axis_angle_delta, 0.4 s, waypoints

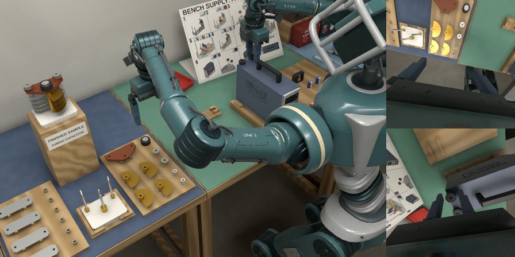R 489 -25 193, 1 -2 -100, -99 13 -1, 36. L 343 446 273, 0 0 -100, 0 -100 0, 110. Base. Camera -458 839 1001, 63 -40 -67, -57 -82 -4

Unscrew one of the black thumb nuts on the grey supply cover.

right position: 0.0 0.0 0.0; rotation: 0.00 0.00 -1.00 28.7
left position: 0.0 0.0 0.0
